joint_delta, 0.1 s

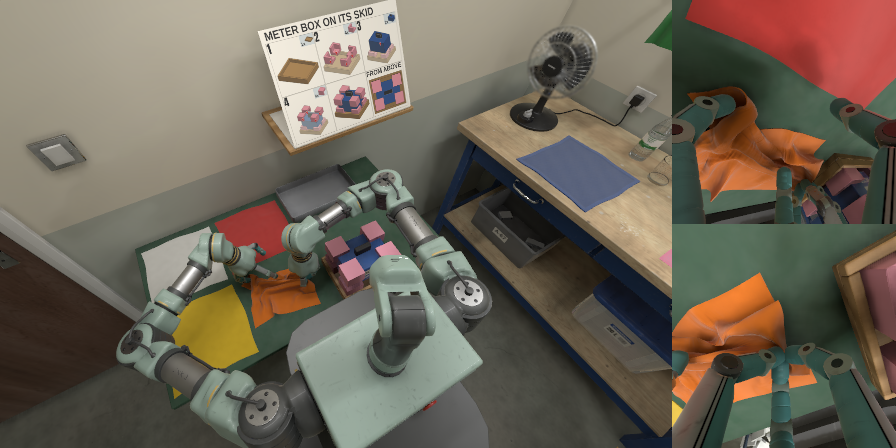R joints 88 14 -99 109 113 -97 -85, 409 -1 45, 0 0 -100, -86 -50 -1, 0, tips 0 -7 145, 8 4 145, -7 0 144. L joints 69 39 -74 96 -118 88 -2, 513 114 40, 0 -41 -91, 87 -44 20, 102, tips 0 58 147, 54 -29 146, -50 -29 147. Torso joints 324. Base. Camera -52 143 993, 51 -29 -81, -49 -87 0

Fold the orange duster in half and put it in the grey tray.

R500500500499500500499525t500522485i471484475m528489477 L495499502496502492494498t500500500i498505501m500500500 B500500500
